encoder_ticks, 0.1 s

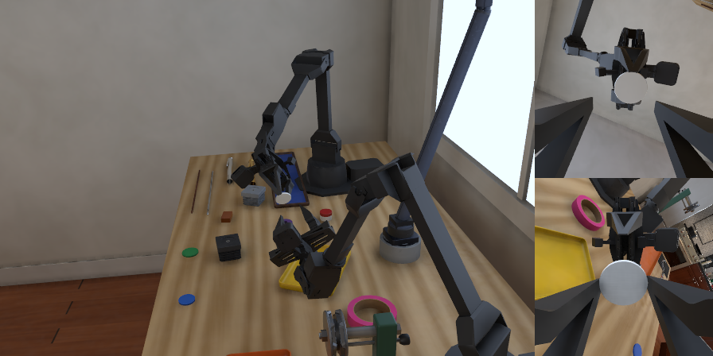R joints 45 3 121 93 41 3, 286 -53 176, -2 92 -39, 48 35 81, 37. L joints 53 32 123 149 91 -134, 274 13 159, 6 -92 38, 86 -15 -49, 50. Camera 456 1008 689, -12 -91 -40, -99 16 -6
2561,2084,3423,3102,2520,2083,37,2651,2407,3446,3745,3078,519,50

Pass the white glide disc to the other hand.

2546,2081,3439,3168,2545,2035,35,2668,2448,3402,3751,3112,502,50
